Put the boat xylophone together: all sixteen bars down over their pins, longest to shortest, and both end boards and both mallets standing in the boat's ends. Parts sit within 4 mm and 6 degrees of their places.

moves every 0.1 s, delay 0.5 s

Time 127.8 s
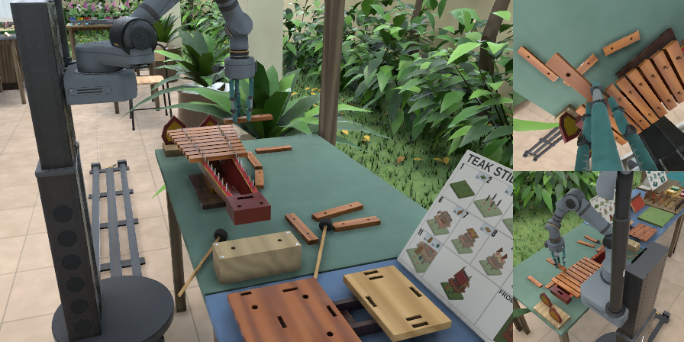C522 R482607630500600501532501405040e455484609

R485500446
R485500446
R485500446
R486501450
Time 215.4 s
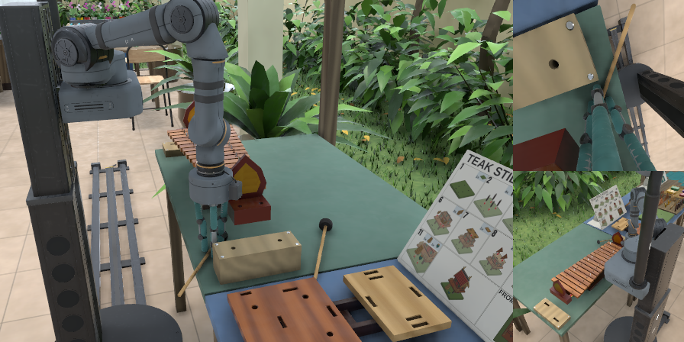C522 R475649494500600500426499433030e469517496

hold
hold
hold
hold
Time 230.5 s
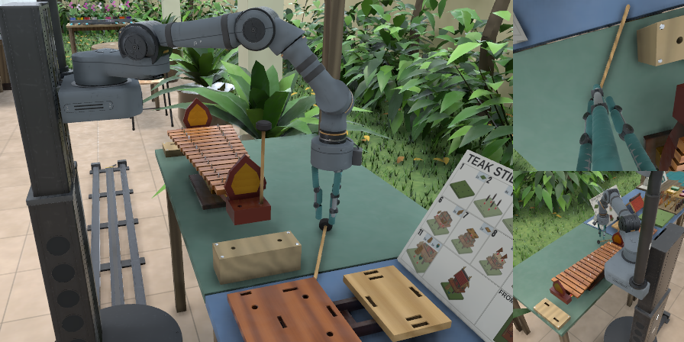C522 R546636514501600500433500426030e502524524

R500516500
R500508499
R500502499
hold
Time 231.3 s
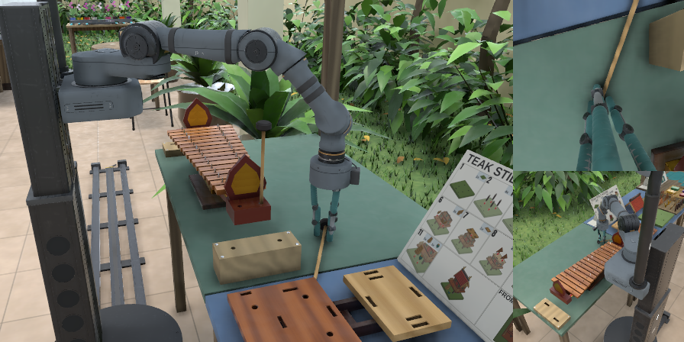C522 R546648514500600499433499426030e503535524

hold
hold
hold
hold
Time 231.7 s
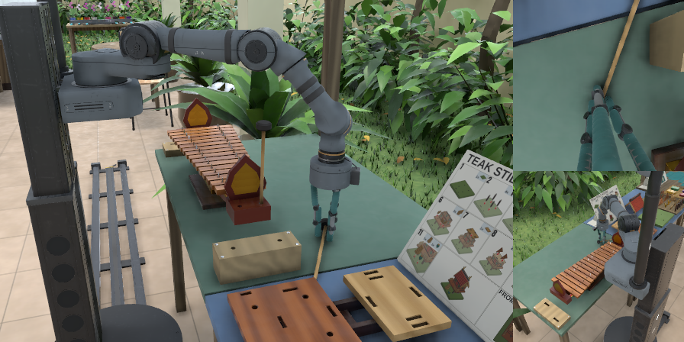C522 R546648514500600499433499426016e503535524

hold
hold
R500494500
R499486499501500499500
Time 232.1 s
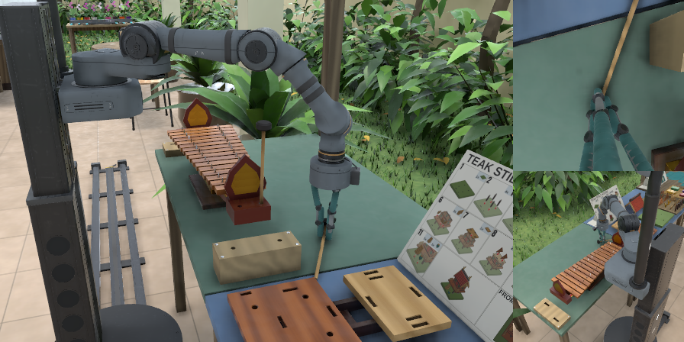C522 R546649514500600499433499426014e503535524

R496474495503501497500
R493465489506503495500
R489460483510504493500
R486460478513505491500
R484461475515506489500
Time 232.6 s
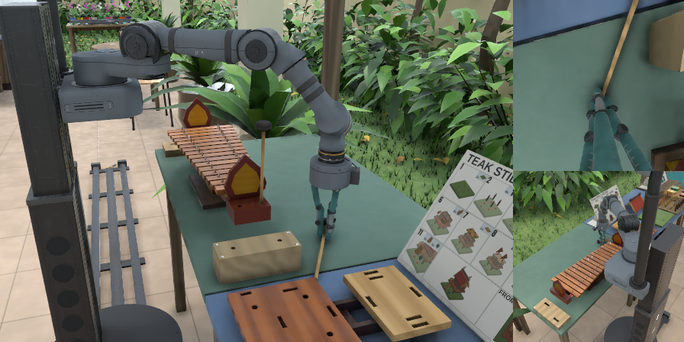C522 R546646514500600500433500426013e503532524

R484460475516506489500
R485460475516505490500e460480457
R485460475515505490500
R485460475516505490500
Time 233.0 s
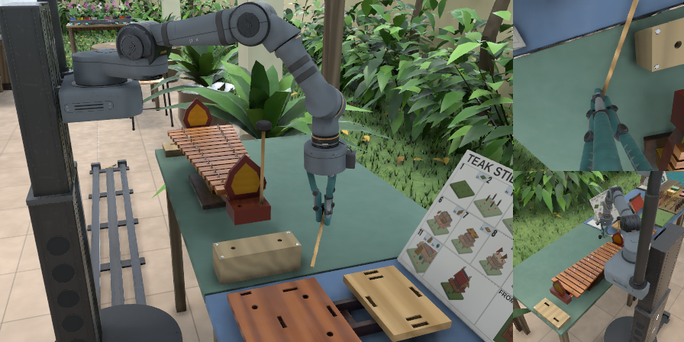C522 R542630507511599511429516431013e495514512

R485459475517505490500
R485459475516504490500
R485459475516504490500
R484461477517504491500
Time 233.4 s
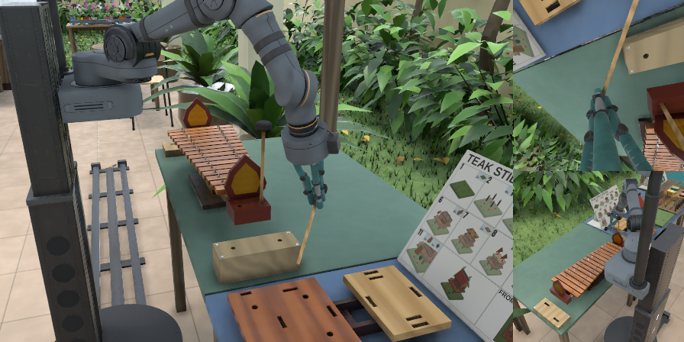C522 R536615497525593528428538441013e479503494

R482463480517504491500
R480467486517503491500
R478470493518503491500
R476475501518503491500
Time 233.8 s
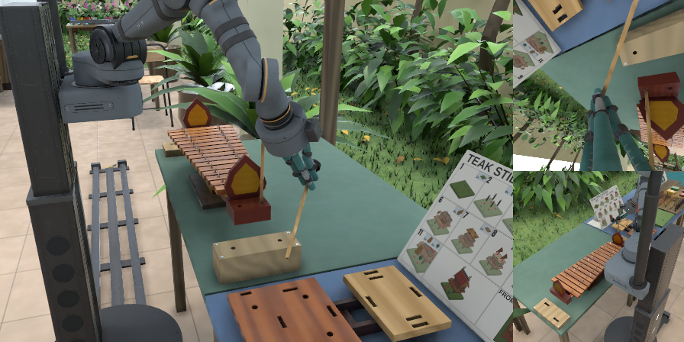C522 R530597486541579546432559458013e464500480

R473480508518503491500
R471485517518502492500
R469489523518502492500
R466494529517501492500
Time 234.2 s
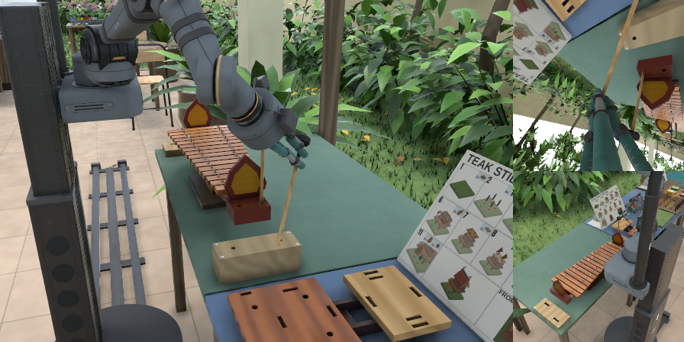C522 R522582478552560560438575478013e452502470

R465496532517500492500
R467498532516499493500
R471501529515499494500
R481507520510499496500
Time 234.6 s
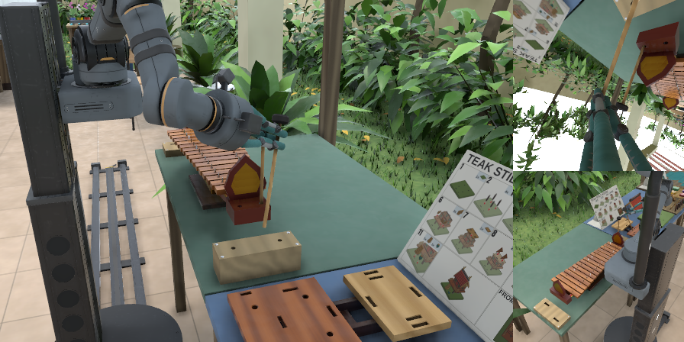C522 R510574483562537570448585502013e442503464

R491511510
R497508504501499500500
R499503501
hold
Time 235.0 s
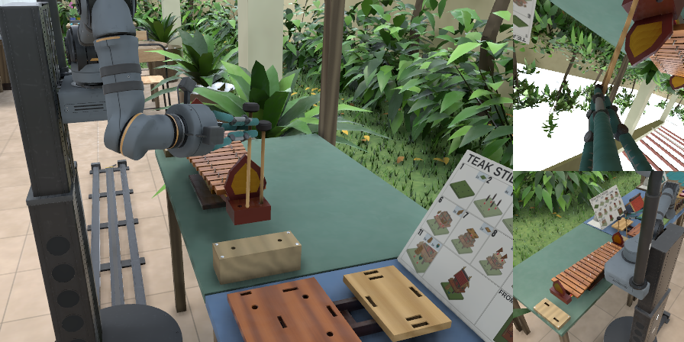C522 R495572495566512574457587524013e436509458

hold
hold
R501503501500500501500
R501505501499500502500
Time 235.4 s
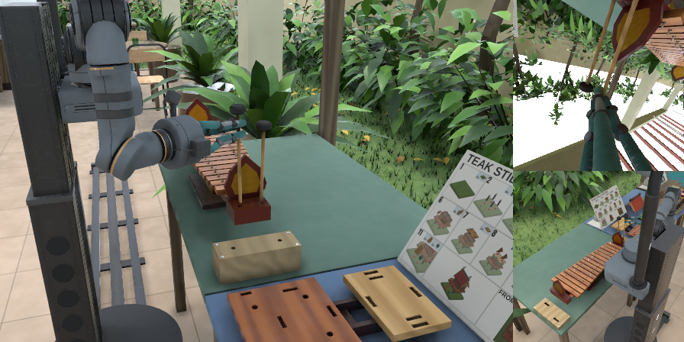C522 R491575499566506575459586529013e436514456

R501506500
R501505500
R501506500
R500506500
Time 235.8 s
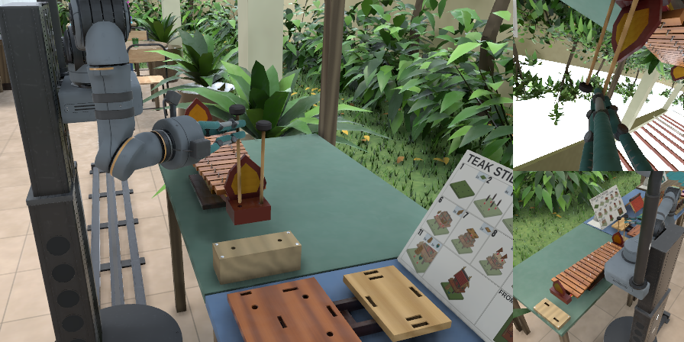C522 R491575499566506575459586529013e436514456

R499506501
R499505501499500500500
R499505501
R498505501
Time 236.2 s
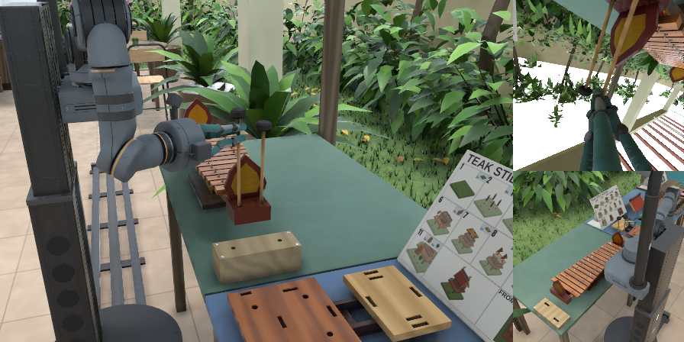C522 R492578499566508575458586528013e436515456

R498505502
R498505502
R498506502
R499506501
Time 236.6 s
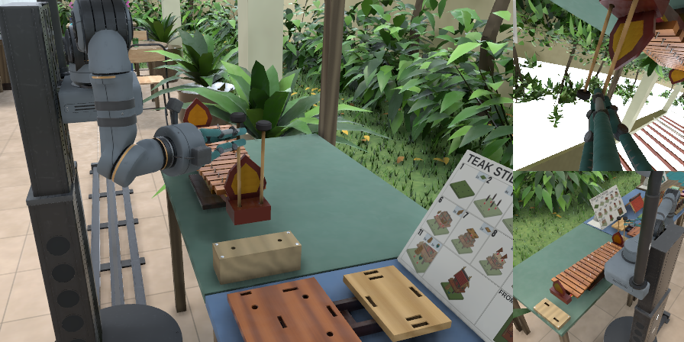C522 R491581499566508575458586528013e436517456

R499506501
R499506501
R499506501
R500504500
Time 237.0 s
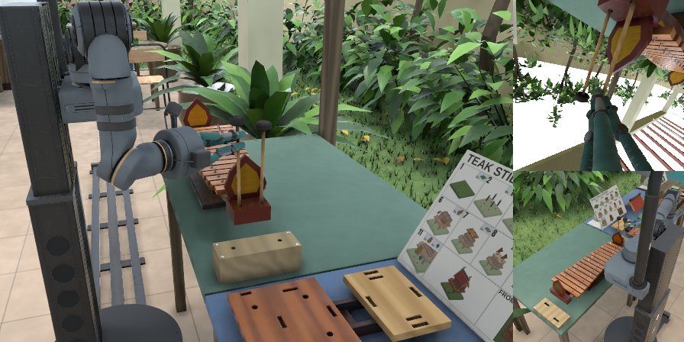C522 R491582500566508575459587527013e436519455

R500502500
R500501501500500501500
hold
hold
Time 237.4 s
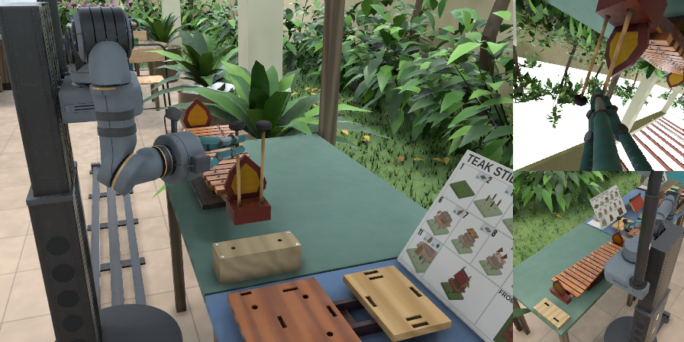C522 R491585500566508575459587527013e436522455

hold
hold
hold
hold
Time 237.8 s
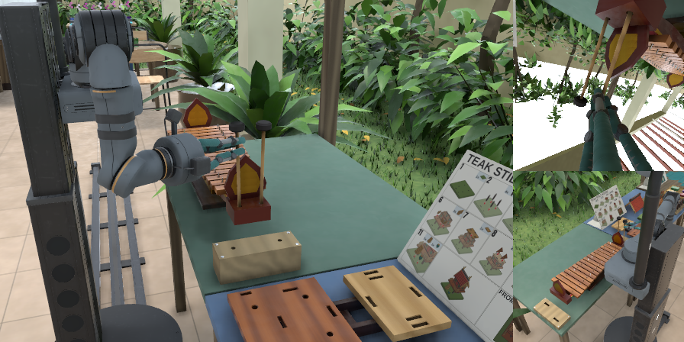C522 R491585500566508575459587527013e437522455

hold
hold
R499501500501499500521
hold
R500500500
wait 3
R500500499
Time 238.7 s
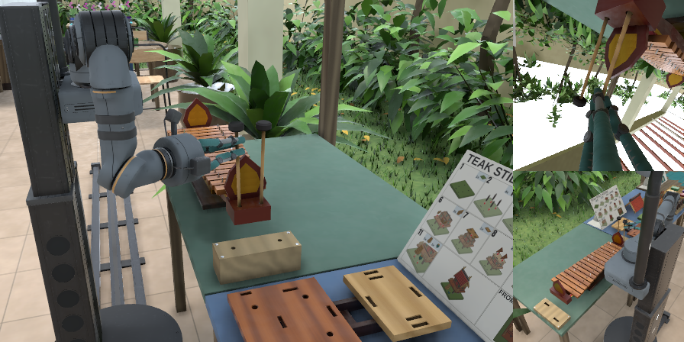C522 R491586500565507575459587528025e437523455

R496500495
R491499490499500500540
R486496485494499499540
R485493483489498498540
R491491488485498497540
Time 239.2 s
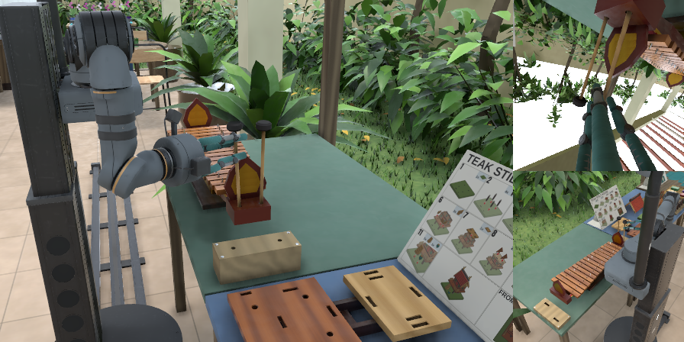C522 R491586500566507575458587528034e437522455

R498490495483497496540
R502491500482496496540
R504491502482496496540
R505491503482496496535
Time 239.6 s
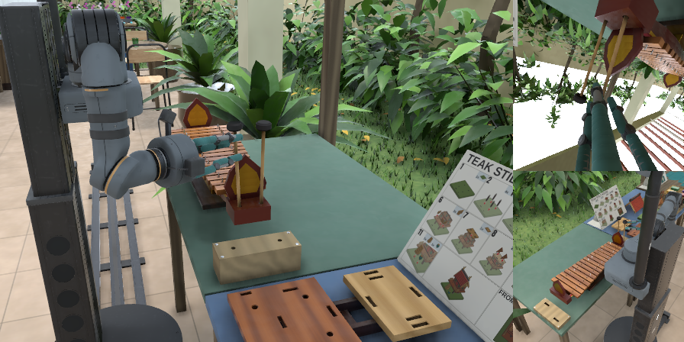C522 R486584495565511575459589522044e431518453

R505491503482495497500
R505491503483495497500
R506491504483494497500
R506491504483493497500
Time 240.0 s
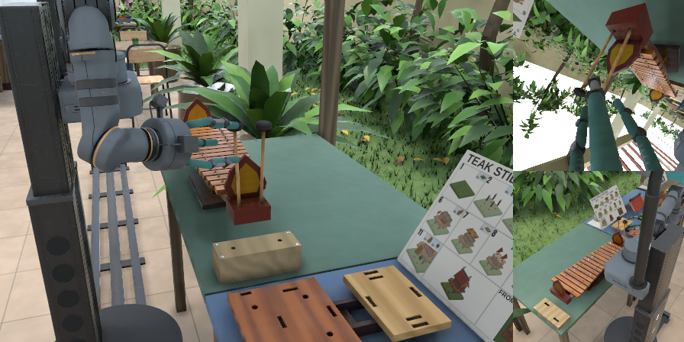C522 R485580493563527573464593496079e431504459

R506491504483492497500
R506491504483491498500
R505492503484491498500
R505492503484491498500
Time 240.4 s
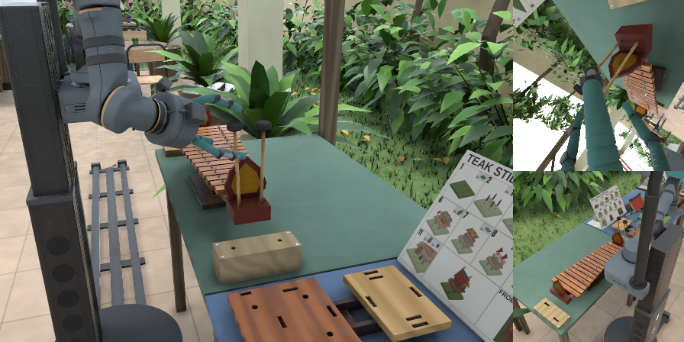C522 R488576494560542568471591469110e432490468

R505491503484490498500
R505491504484490499500
R506491504485490499500
R506491504485489500500
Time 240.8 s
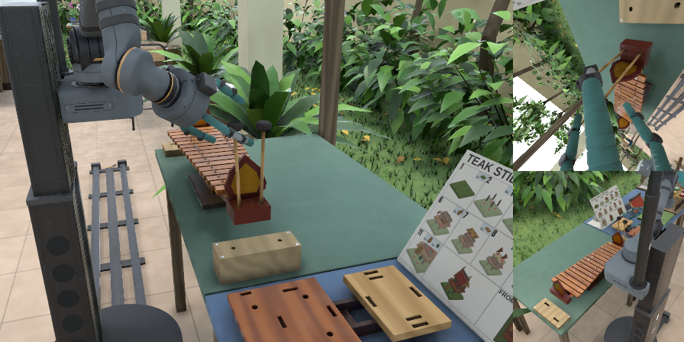C522 R490572496554557562480580444110e434480479

R505491503485488500500
R505491503486488500500
R505491503486488501500
R506491504486487501500
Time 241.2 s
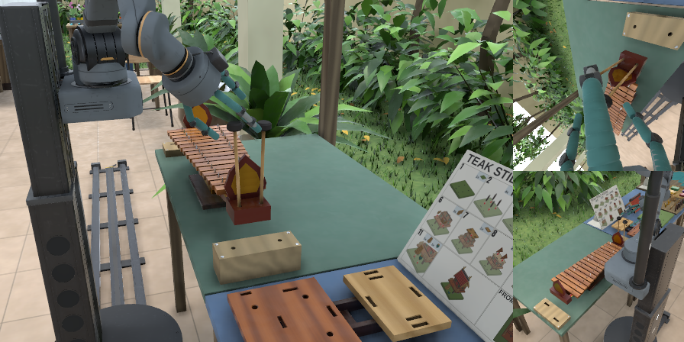C522 R492569498547570554492564424110e434473491

R506491503486486501500
R505490503487486502500
R505490503488487502500
R505491503488486503500
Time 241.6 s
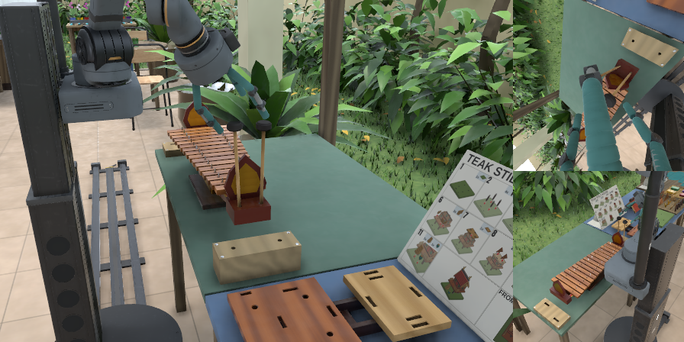C522 R494565499539581545507546411110e434469502

R505491503488486503500
R506491503488486503500
R505490504489485504500
R505490504489485505500
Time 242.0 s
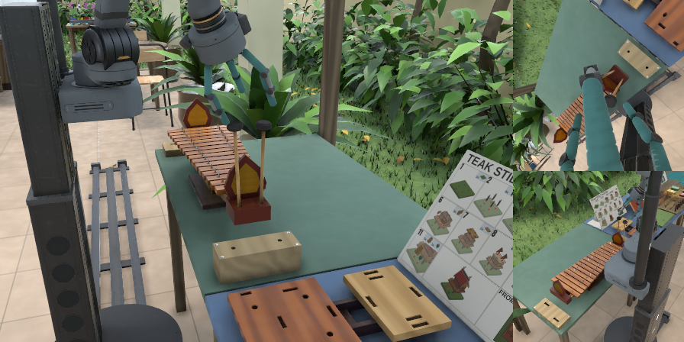C522 R497560501529589534525527407110e435466509

R505491503490485505500
R505491503490485505500
R505490503491485506500
R505491503492486506500
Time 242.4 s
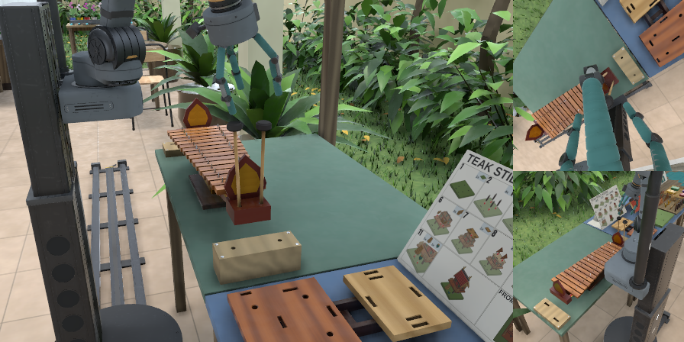C522 R499556502518596521547510412110e438466515

R505492503493488506500
R503494502494491504500
R501497501496494503500
R500499500
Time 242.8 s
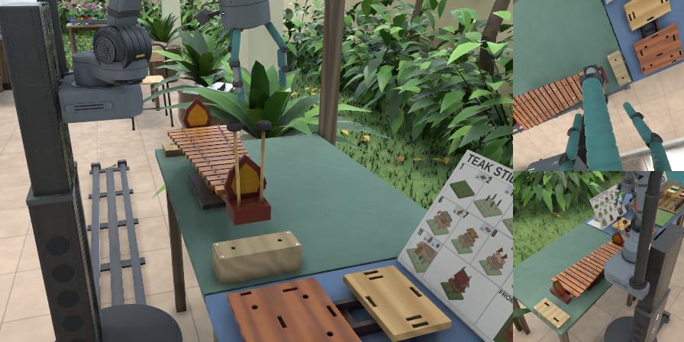C522 R501551504507599509565502424110e443466520

hold
hold
hold
R499501500500498500460
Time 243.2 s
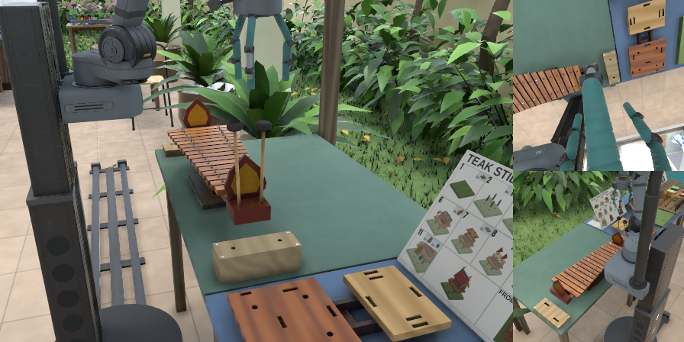C522 R503549505501600501575500434110e447467522

R497503500500494500460
R495506500500490500460
R494508500500486500460
R493510500501483500460
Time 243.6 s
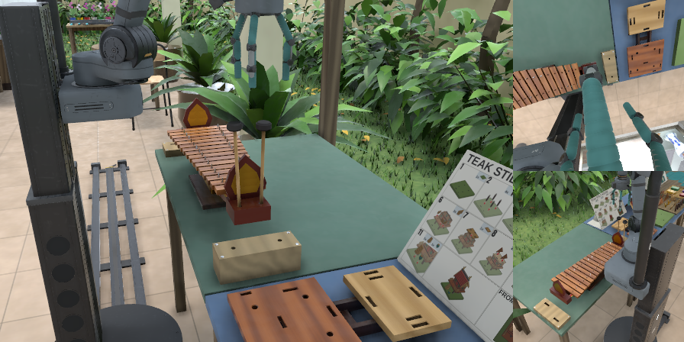C522 R503549504500600500576500435110e447467522

R492511499501482500460
R491511498500481500466
R491511499500481499500
R492511500500481499500
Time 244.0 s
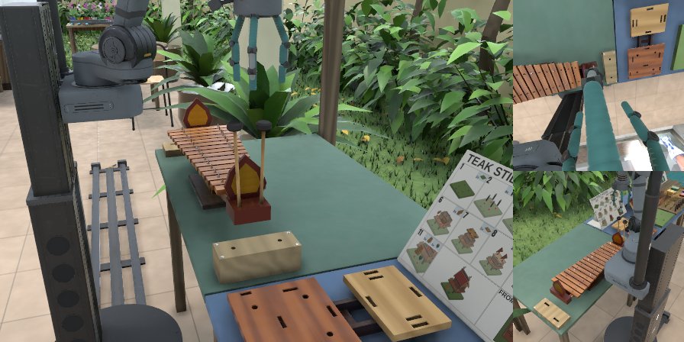C522 R501551504499600500582500443093e446466522

R492511500500481500500e494501494
R492511499500481500500
R491512499500481500500
R491511500500481500500
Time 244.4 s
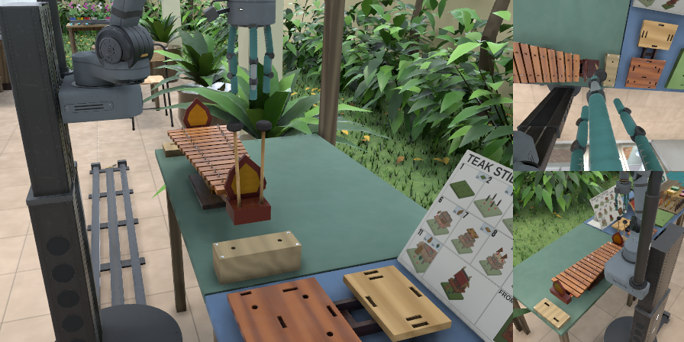C522 R498555504500600500595500469058e443466521

R492511500500482500500
R492510499500483500500
R493509499500484500500
R495506499500489500500
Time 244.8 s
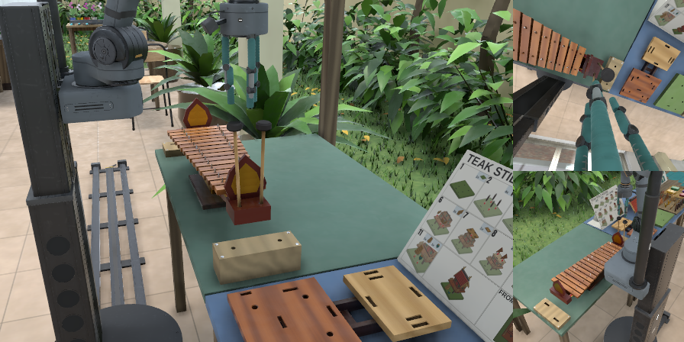C522 R494560504500600500600500497046e441466519

R497504500500493500500
hold
hold
R500500500
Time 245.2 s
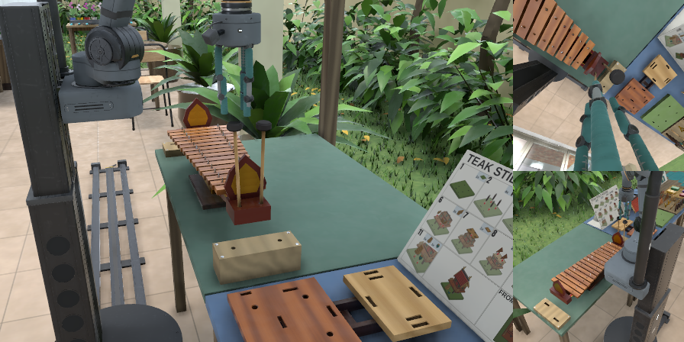C522 R490565503500600500597500524046e439466518

hold
R500501500
R499505500
R499509499
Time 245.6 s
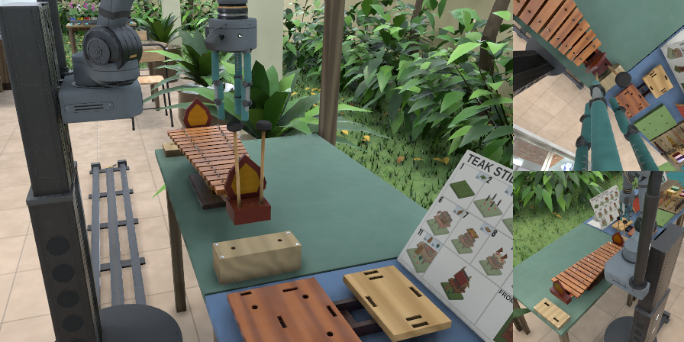C522 R489567503500600500594500533046e438466518

R499513499
R500515500
R500514501
R500511500
R500506500
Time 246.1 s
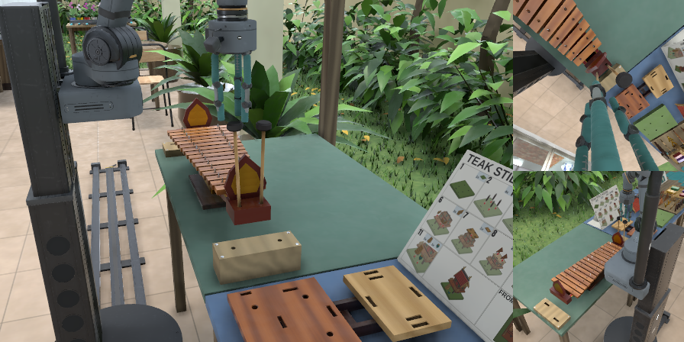C522 R489569503500600500594500533046e439466517

hold
hold
R500500500500500501491
hold
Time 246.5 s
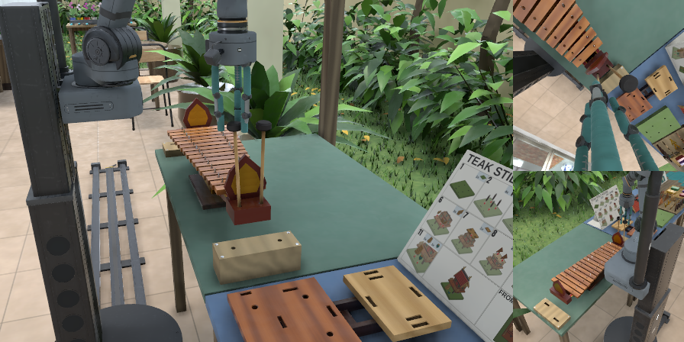C522 R489575503500600500594500533046e442467516

R500500500500500500500
hold
R500500499
R502500498
R505500496
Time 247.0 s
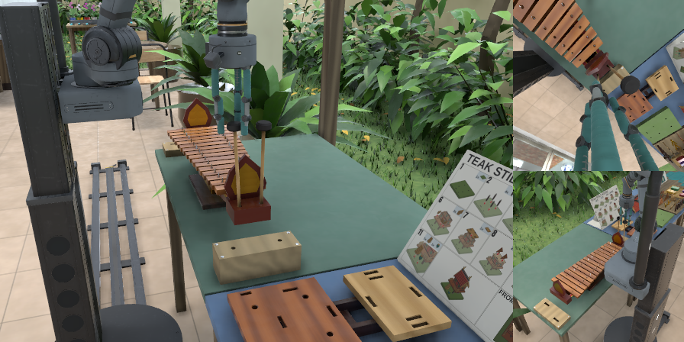C522 R489575503499600500595501533042e443468516

R506500495
R505500496
R504500497
R504500497
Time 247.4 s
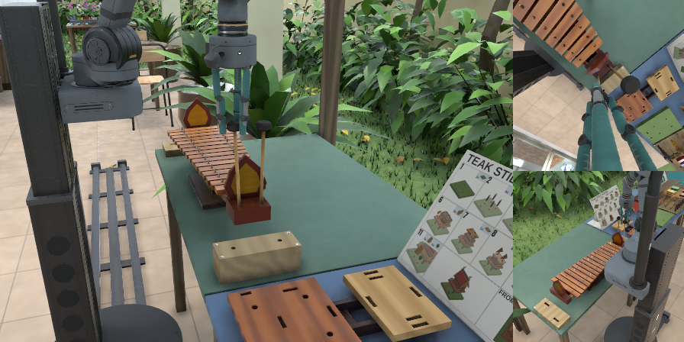C522 R489575503500600500595500533037e443468516

R503500497
R502500498
R501500498
R501500499
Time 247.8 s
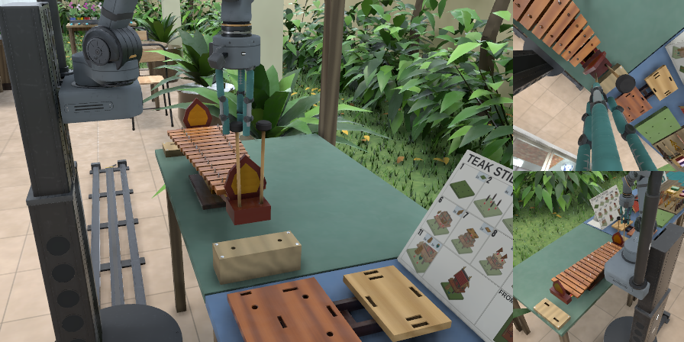C522 R491575501499600500595500533037e445469515

hold
R501500500
hold
hold
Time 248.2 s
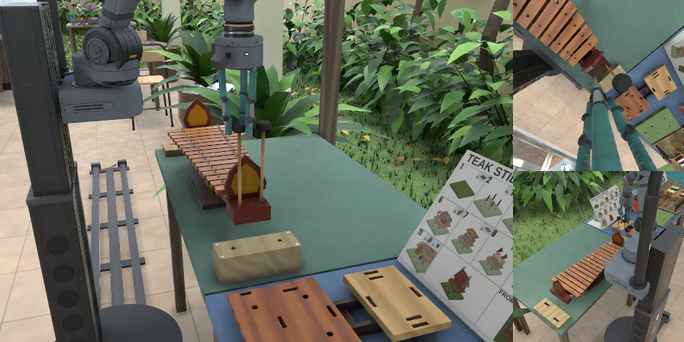C522 R492575500500600500595500533037e446469515

hold
R500500499
R501500499
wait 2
R500500500
hold
